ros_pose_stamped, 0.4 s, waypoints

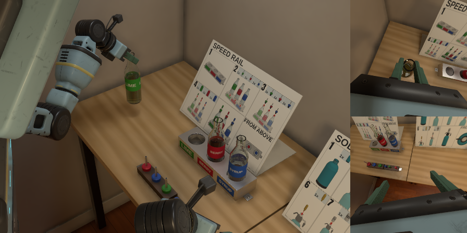R 443 -50 1071, 50 42 -76, 65 -76 0, 110. L 449 709 1009, 63 25 -74, 37 -93 0, 27. Base. Camera 247 -536 1794, 21 74 -64, 96 -28 0
right_pose: {position: {x: 0.4429, y: -0.0496, z: 1.0714}, orientation: {x: -0.881, y: -0.324, z: -0.325, w: 0.118}}
right_gripper: {position: 0.1100}
left_pose: {position: {x: 0.4492, y: 0.7088, z: 1.0091}, orientation: {x: -0.915, y: -0.177, z: -0.355, w: 0.069}}
left_gripper: {position: 0.0265}
base: {forward: 0.0000, left: 0.0000, turn_left: 0.000}

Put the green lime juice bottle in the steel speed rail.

right_pose: {position: {x: 0.4428, y: -0.0499, z: 1.0714}, orientation: {x: -0.881, y: -0.324, z: -0.325, w: 0.118}}
left_pose: {position: {x: 0.5292, y: 0.5816, z: 1.0094}, orientation: {x: -0.932, y: -0.024, z: -0.362, w: 0.010}}
left_gripper: {position: 0.0004}
base: {forward: -0.0002, left: 0.0000, turn_left: 0.000}
